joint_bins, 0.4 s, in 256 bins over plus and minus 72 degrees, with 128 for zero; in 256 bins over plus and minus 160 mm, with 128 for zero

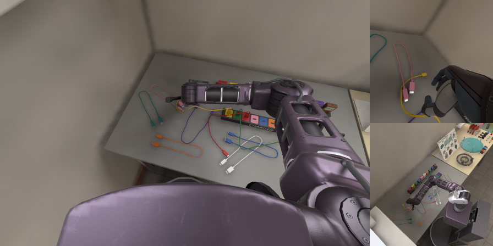R joints 67 24 -97 99 26 -73 90, 516 -9 880, 3 1 -100, 100 -2 3, 15, tips 14 20 91, 14 59 92, 5 37 63, -8 34 55, -18 33 50. Torso joints 731. Base. Head 0 63. Camera 114 -2 1432, 45 0 -89, 0 -100 0

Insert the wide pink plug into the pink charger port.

151 97 90 99 170 119 193 48 128 128 128 128 128 128 128 128 128 128 128 128 128 128 128 128 128 128 128 128 128
